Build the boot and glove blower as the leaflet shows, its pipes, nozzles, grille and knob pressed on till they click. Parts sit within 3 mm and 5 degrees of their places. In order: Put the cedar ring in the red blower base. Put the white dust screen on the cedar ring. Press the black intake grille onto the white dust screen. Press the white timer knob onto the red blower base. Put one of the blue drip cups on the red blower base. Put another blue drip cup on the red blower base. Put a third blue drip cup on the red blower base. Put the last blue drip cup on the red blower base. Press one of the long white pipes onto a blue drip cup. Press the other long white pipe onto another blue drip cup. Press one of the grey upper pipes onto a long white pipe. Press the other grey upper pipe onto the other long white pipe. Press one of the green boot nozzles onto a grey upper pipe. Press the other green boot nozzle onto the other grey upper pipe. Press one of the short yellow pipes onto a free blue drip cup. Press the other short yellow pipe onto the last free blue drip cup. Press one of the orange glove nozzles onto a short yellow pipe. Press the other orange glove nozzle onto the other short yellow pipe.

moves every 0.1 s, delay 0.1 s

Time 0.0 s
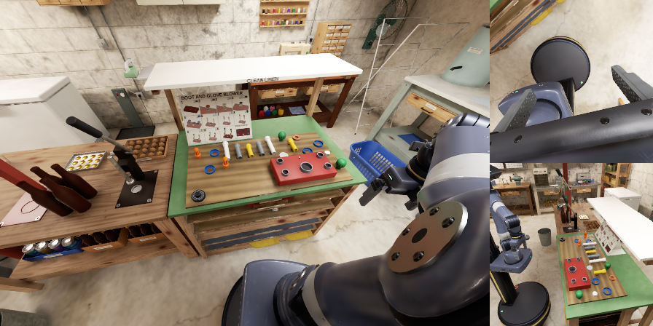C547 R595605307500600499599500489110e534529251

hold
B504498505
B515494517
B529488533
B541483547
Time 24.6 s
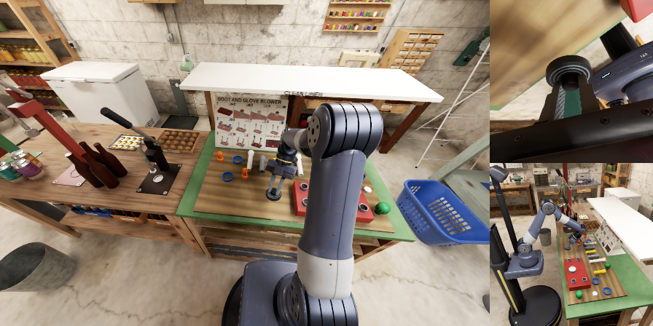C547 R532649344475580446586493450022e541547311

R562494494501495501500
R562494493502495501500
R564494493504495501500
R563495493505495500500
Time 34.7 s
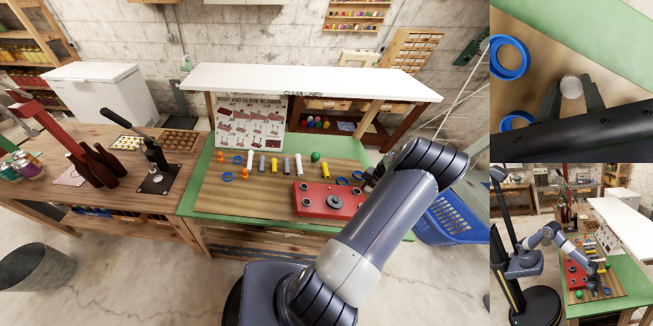C547 R649674363514599510561500421031e591566309

R495465500500498500500
R480456499500493499500
R464458498500489498500
R450466497500486499500
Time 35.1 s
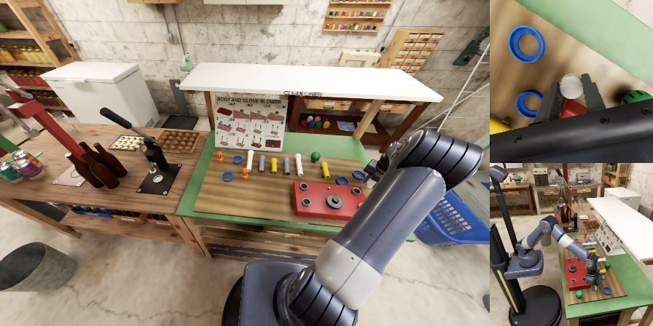C547 R643660363514598512567499426031e586559305

R440477495499483501500
R437486492499482501500
R436491491499482501500
R439498491499484502500
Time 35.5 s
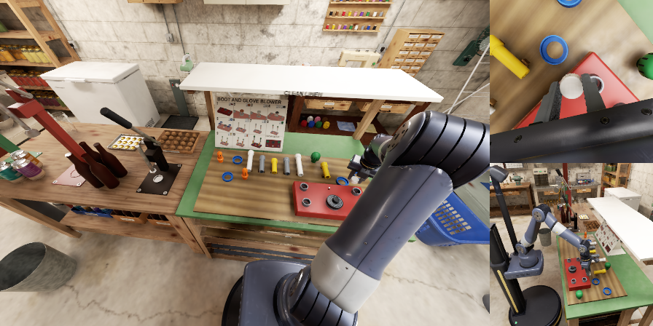C547 R618650361511598514583498445031e571545298

R445504492500485502500
R460512493501489502500
R478516496500494501500
R491512498
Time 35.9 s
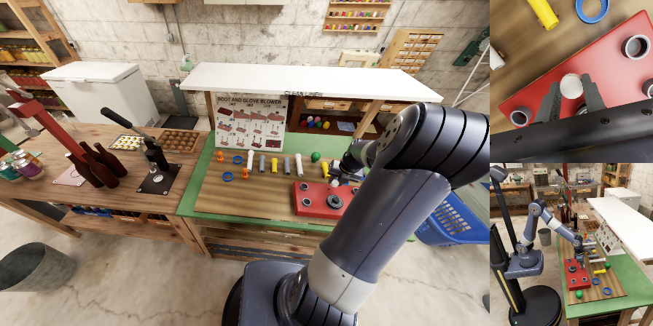C547 R599652359507598516592500461031e561539293

hold
hold
hold
R500505500
R499509500
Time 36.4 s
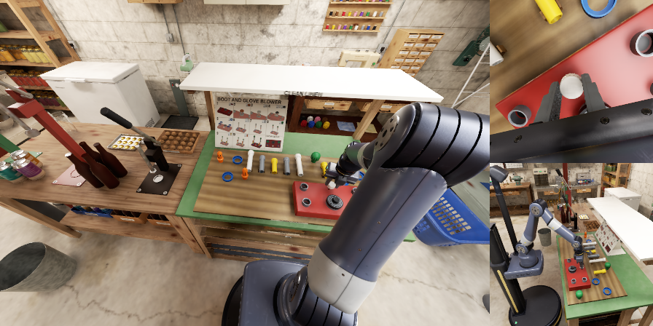C547 R596655358506599516593500463031e561540295

R499509500
R500506499
R500505499
R500505499
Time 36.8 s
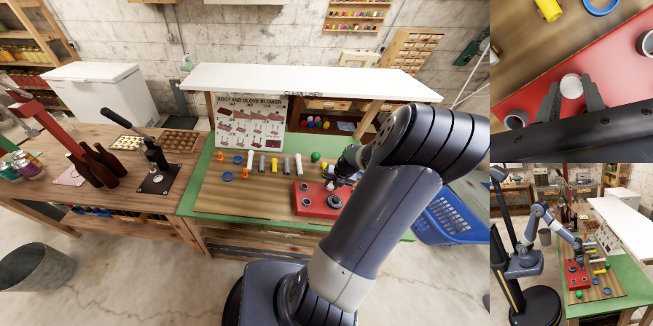C547 R596659359506599515593500462031e562541297

hold
hold
hold
R500504499
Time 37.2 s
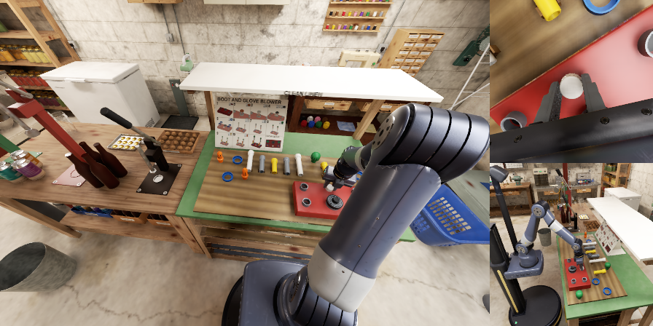C547 R596660358506599516593500462031e562542297

R500509499
R500510499
R500512499
hold
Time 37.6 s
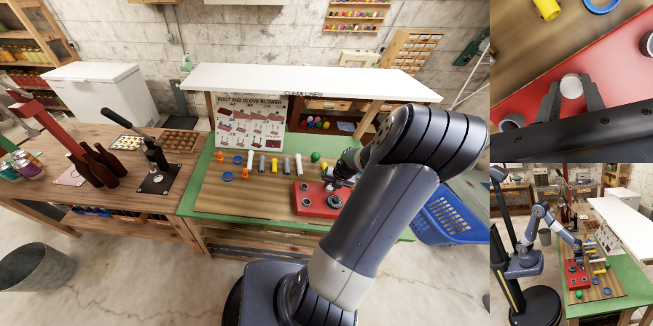C547 R596662359507598516593500462031e563542298

R500510499
R500503499
R499496499
R499495499
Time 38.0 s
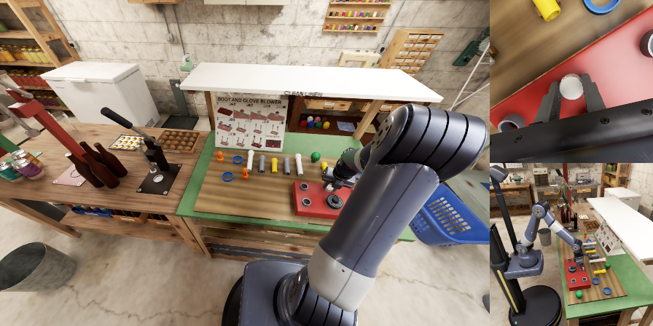C547 R596662359507598516593500462031e563542298

R500494499
hold
hold
R500497499
R500499499500500500513
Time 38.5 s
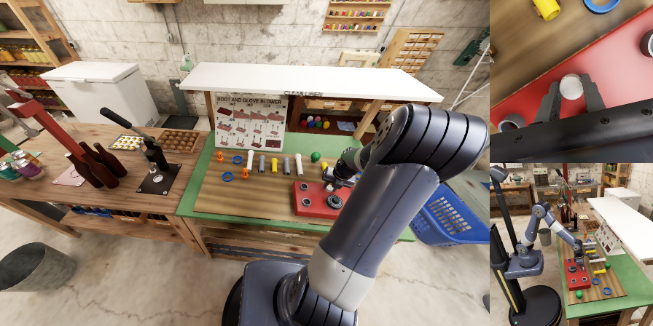C547 R596662358506599515593500462031e563542298

R500500499
hold
hold
hold
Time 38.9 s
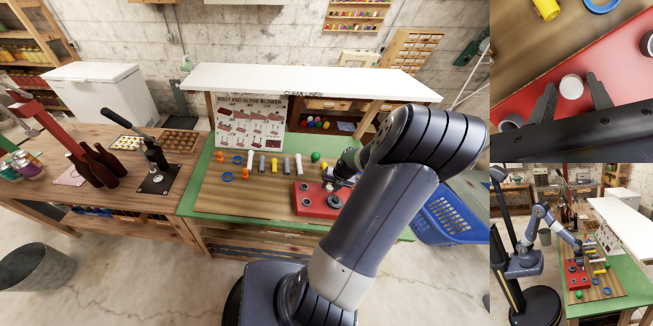C547 R596662358506599515593500462044e563542298

hold
R501483498
R506468500500502500532
R525471511501508499500
R545485522502514498500
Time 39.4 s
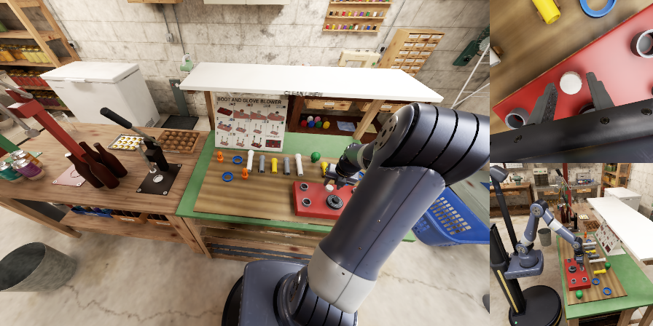C547 R597655358507599515592500461048e561540295

R555495529502517497500
R558500530503518496500
R558504530505517496500
R558506530506517495500
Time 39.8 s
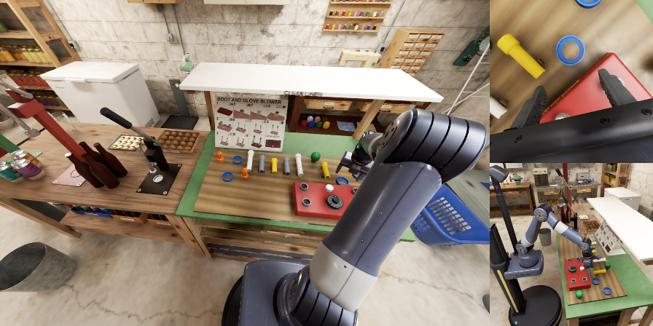C547 R619651370514598516580498441076e570547302

R553510528506515495500
R548513526507513496500
R534519518505508497500
R518521510503504498500
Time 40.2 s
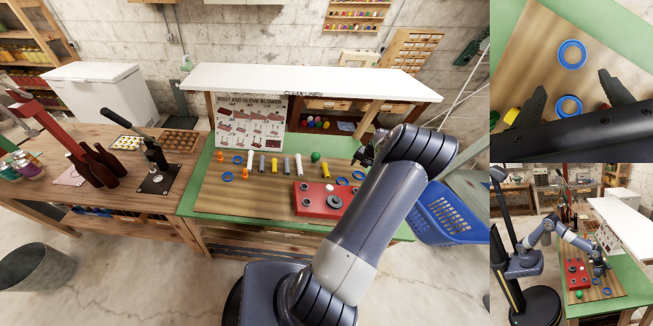C547 R640655381523595519566499425076e582560311

R507513505
R502504501
hold
hold
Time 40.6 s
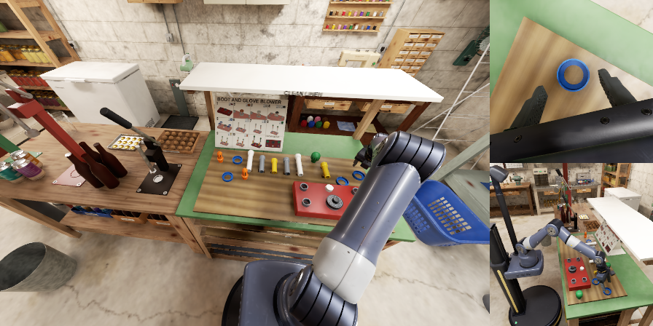C547 R648662385526594521562501421076e585566314

hold
hold
R499499499
hold
R499498499
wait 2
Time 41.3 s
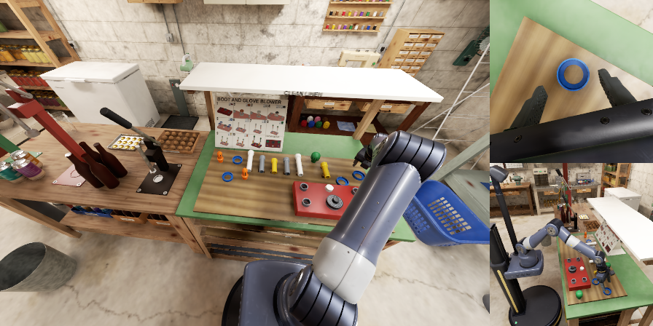C547 R648662385526594521562501421076e585566314

hold
R501510501
R503520502
R504523503
R505520502
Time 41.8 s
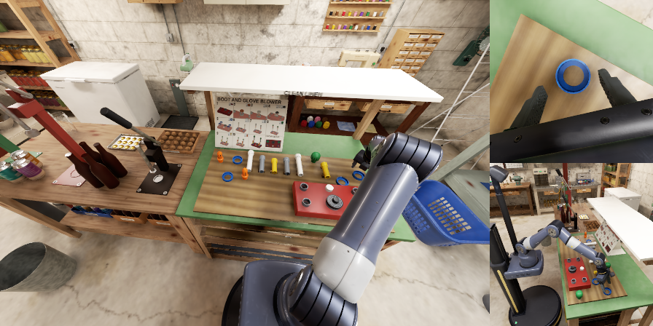C547 R648666385526594521562500421076e586569315

R504515502
R502510501
R500504500
hold
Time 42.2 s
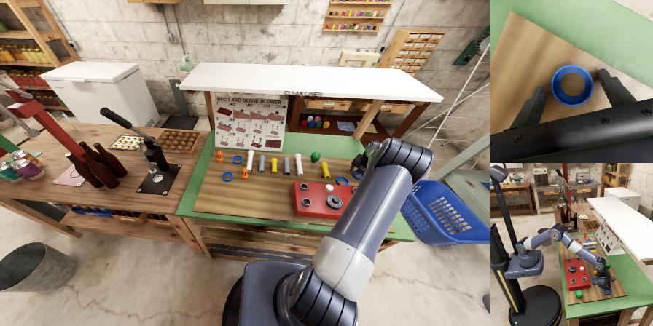C547 R650674387526594521562501421076e588574318

R500499499
R500499500500500500460
R500499499500500500460
R499499499500500500460
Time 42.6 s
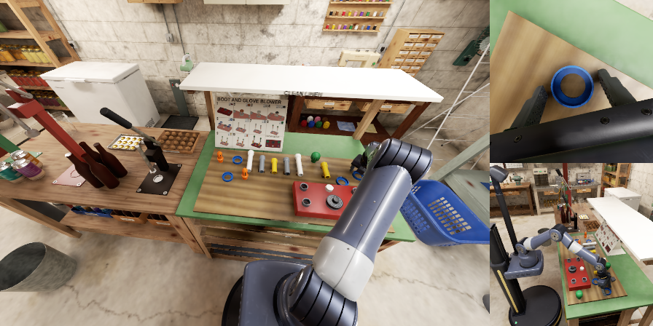C547 R650674387526594521562500421075e589574318

R499499499500500500460
R499499499500500500460
R500499499500500499490
R500499499500500499490
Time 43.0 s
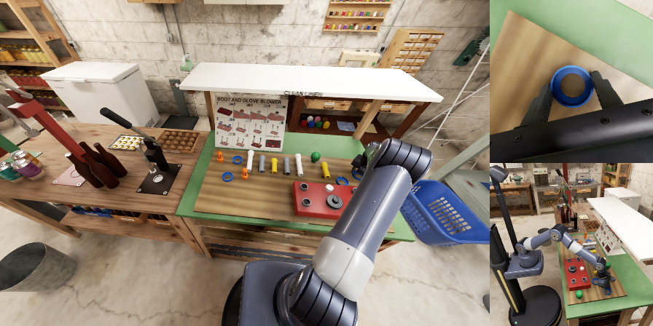C547 R650674387526594521562500421057e588574318

R499499499500500500490
hold
hold
R500499500
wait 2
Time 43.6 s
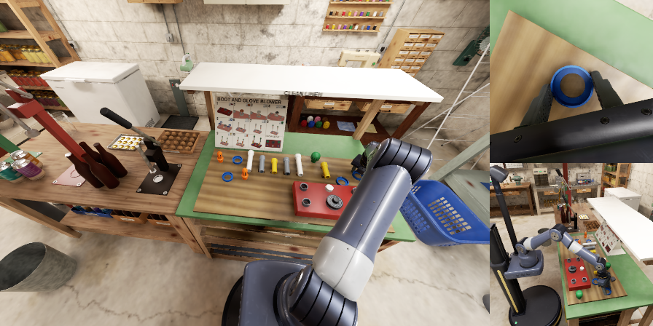C547 R650674387527594521562500421057e588574318

hold
R499482498500501500500
R497465494500504501500
R489462479499515504500
R482468463498526506500
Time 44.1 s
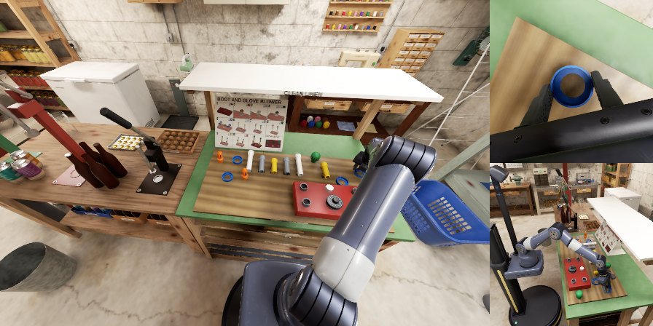C547 R650667386527594520560500420057e587570316

R478474455497531505500
R476479452497533503500
R475483450497534502500
R475485450497534501500
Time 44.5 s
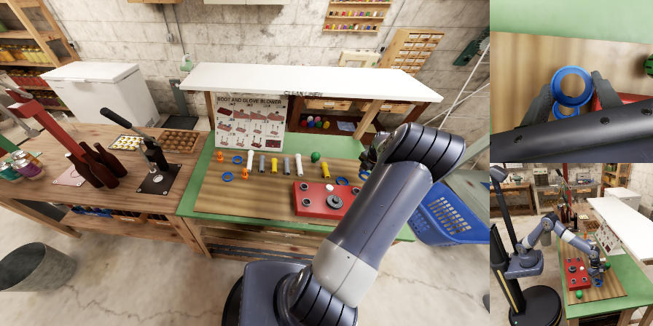C547 R641655368526596506520501402057e579555307

R475488450498534499500
R474491449498534497500
R475495451498532496500
R477501456499528496500
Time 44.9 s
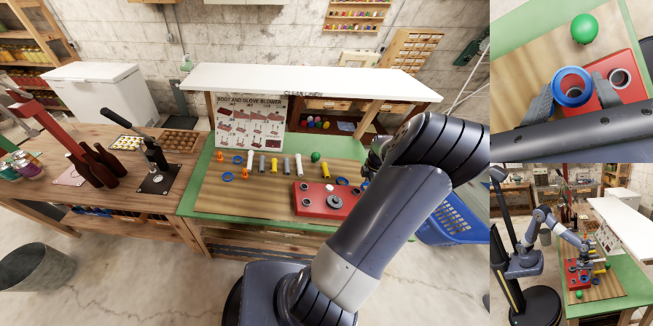C547 R631650350527596492475499403057e571545297

R483509468499521497500
R490515481499512498500
R495512492499505499500
hold
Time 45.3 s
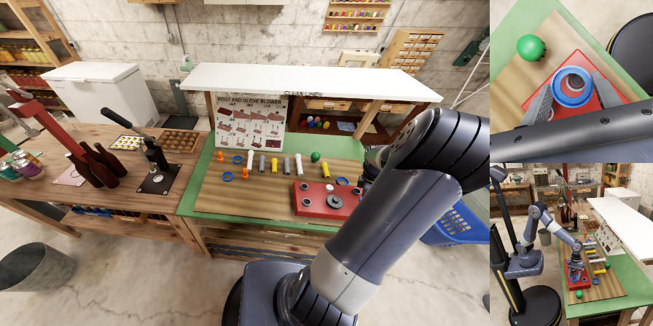C547 R623652333527594480441500419057e567541293

hold
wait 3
R501500499
hold
hold
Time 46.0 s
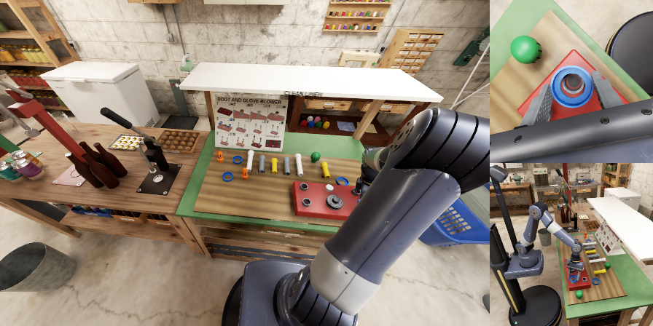C547 R622653333527594480440500420057e568542294

R500500500
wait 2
R500504499
R500509499
R500509499
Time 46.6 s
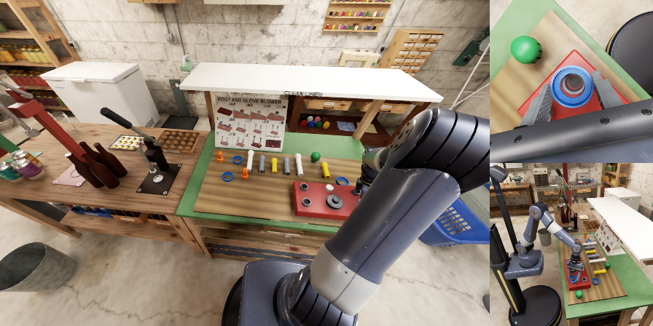C547 R623654333527594480440500420057e568542294

R500506499
R500505499
R500504499
R500502500
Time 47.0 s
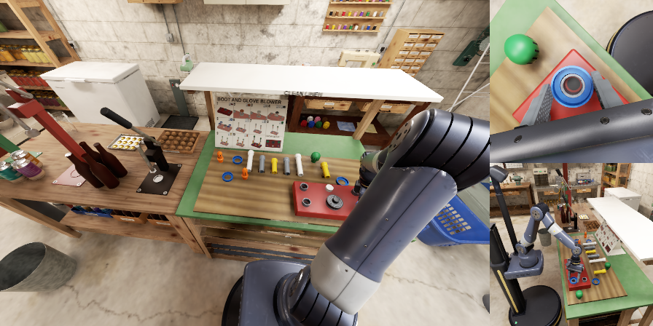C547 R623657332527594480440500420057e569543296

hold
hold
hold
R500503499
R500506499
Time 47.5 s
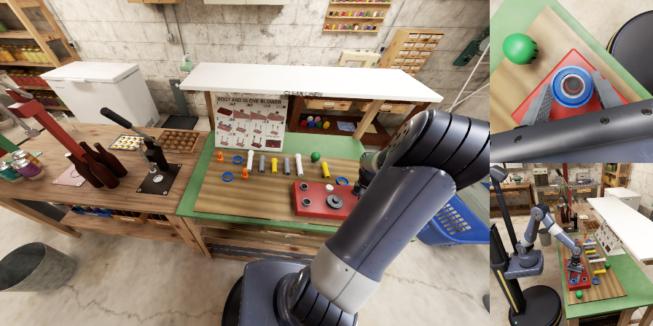C547 R623659332527594480440500420057e570543296

R500506499
R500504499500500500513
R499502500
hold
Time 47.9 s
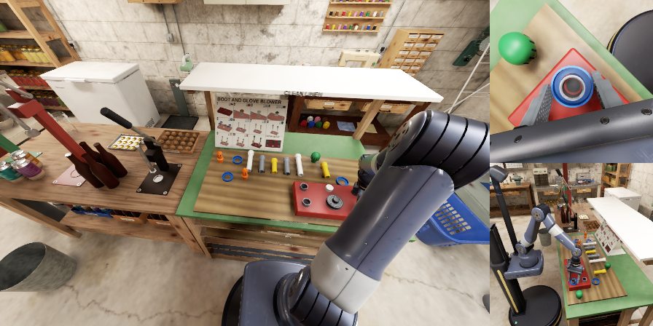C547 R623661332527594480440500420062e570544297

R500500499
hold
hold
hold
R496484504501501501500
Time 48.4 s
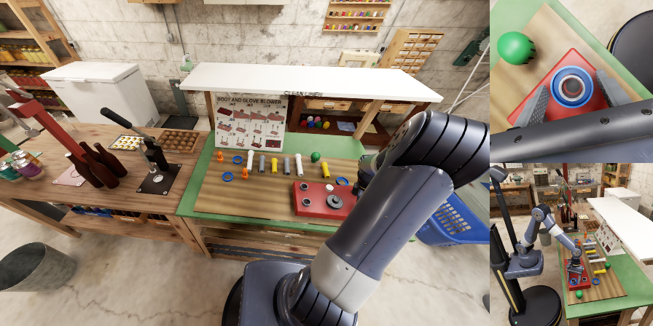C547 R623661332527594480440500420070e571544297

R494470511504503501506
R496474523511511504500
R499488534517519508500
R502498540520522510500
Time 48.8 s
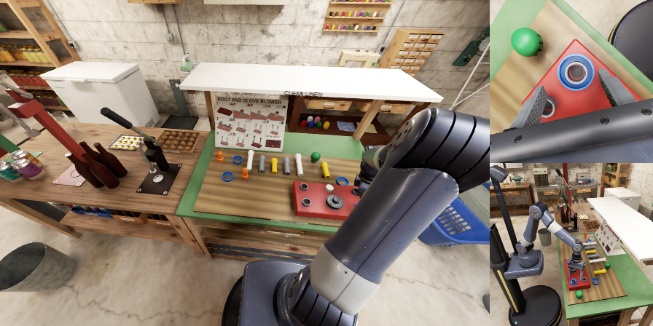C547 R621653336525595483437503422076e568542294

R503502541521523511500
R504504542521524512500
R505505541520523513500
R505508540518523513500
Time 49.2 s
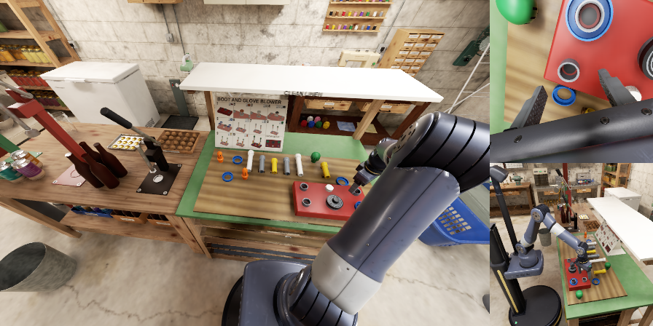C547 R622653356506599510411510455076e573545297

R505511536515520512500
R503517528511514508500
R501520517506507504500
R500515508503503502500
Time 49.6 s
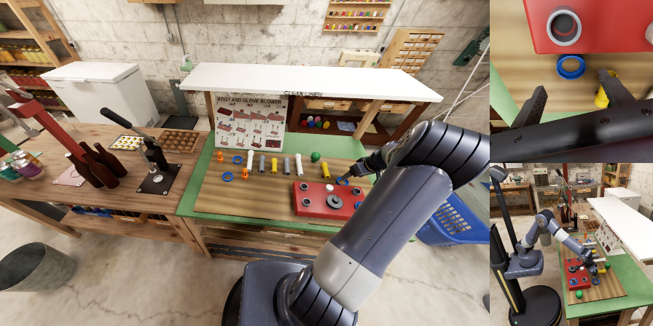C547 R624657370496595530402502482076e580552302

hold
hold
hold
R499509502
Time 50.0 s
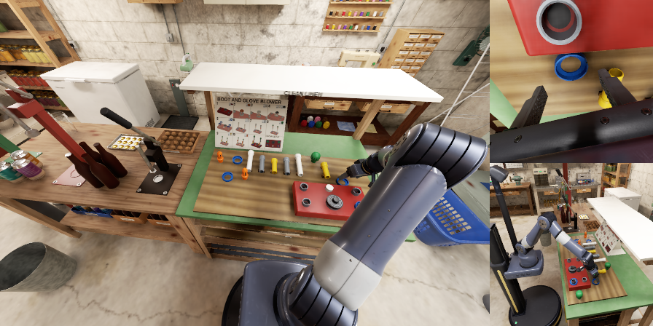C547 R624662373495594534401500486076e582554304

R498519505
R498523506
R499520506
R499515504
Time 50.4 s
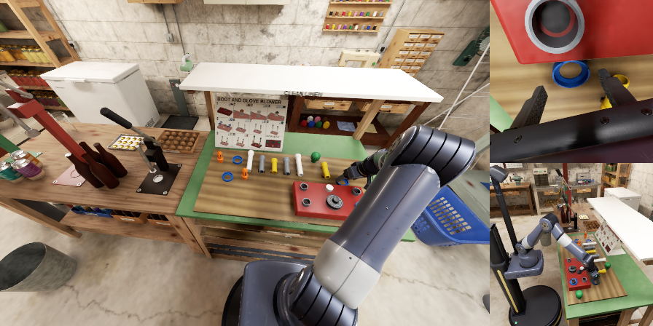C547 R624669375495594534401500486076e583558307

R499510502
R500505501
hold
hold
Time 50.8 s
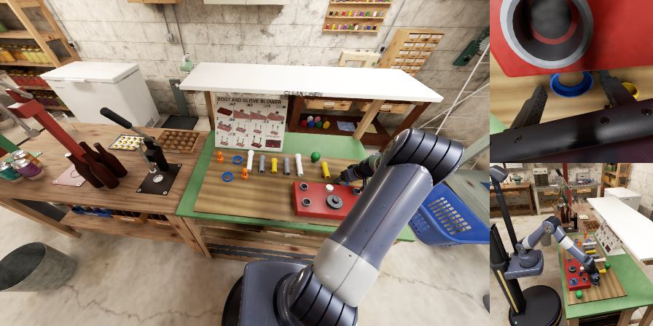C547 R624674377495594534401500486076e585561309

R499499499500500500460
R499499499500500500460
R499499499500500500460
R500499499500500500460
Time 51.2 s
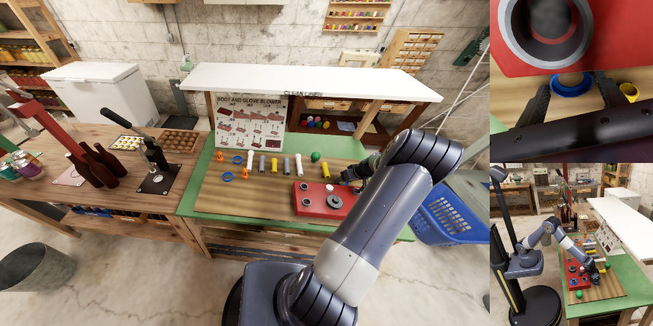C547 R624674377495594534401500486062e585561309

R500499499500500500490
R500500499500500500490
R500500499500500500490
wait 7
R500486500
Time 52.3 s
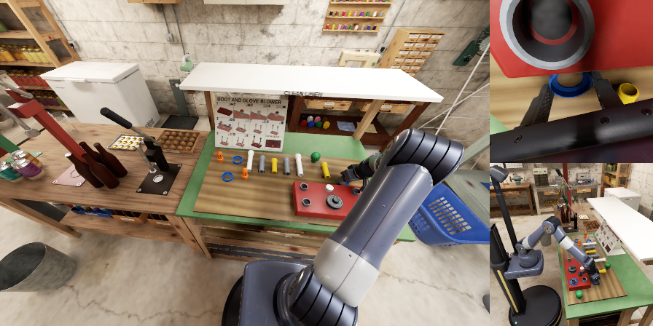C547 R624674377495594534401500486057e585561309

R501471499
R501460494502496499500
R502458487503492499500
R501461473502490499500
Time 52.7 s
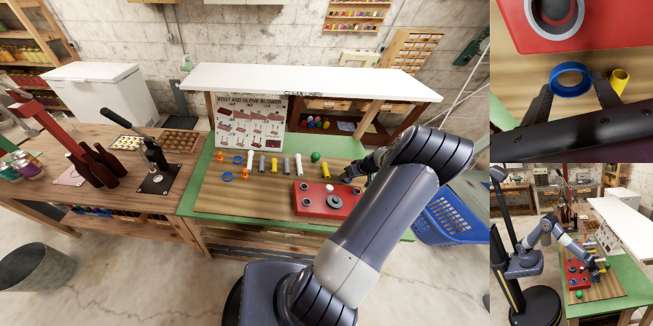C547 R624666377495594534401501485057e582556305

R500469462500488500500
R499480457498488500500
R498493460497490501500
R498506473498493501500
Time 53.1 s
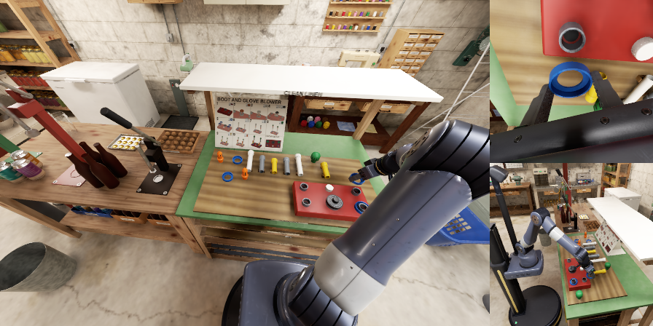C547 R624650362490593534405502468057e579547294

R499513486499496501500
R500511494
hold
hold
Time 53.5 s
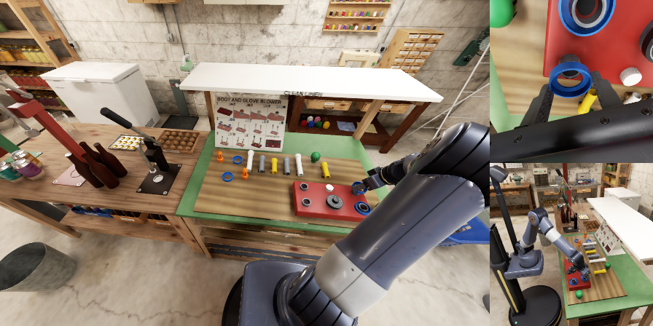C547 R624653354487594532408500461057e580546292

hold
R499502499
R498505498
R498506499
R499506500
